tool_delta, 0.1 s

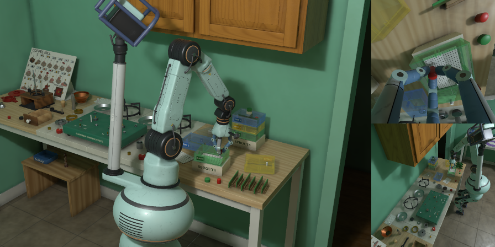R 164 1023 1987, -4 100 6, -97 -3 -23, 12, tips 0 -15 146, 12 6 146, -12 6 146. Base. Camera 1116, 0 41 91, 100 0 0

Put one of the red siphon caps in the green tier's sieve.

R500500506500500500489t500514493i482489487m517489489
